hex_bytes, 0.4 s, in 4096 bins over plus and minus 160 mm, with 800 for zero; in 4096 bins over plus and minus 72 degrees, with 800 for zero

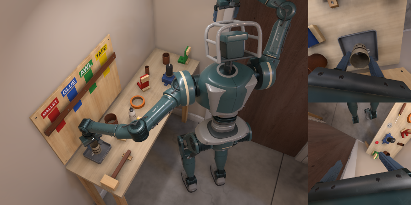R 360 917 1306, 0 100 0, -97 0 -23, 110. L -400 1341 742, 0 100 1, -79 0 -62, 52. Base. Camera 1421, -4 79 61, 100 4 0

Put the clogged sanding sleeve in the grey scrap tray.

8008008008008008000007FE80486E8008008008ED800800800
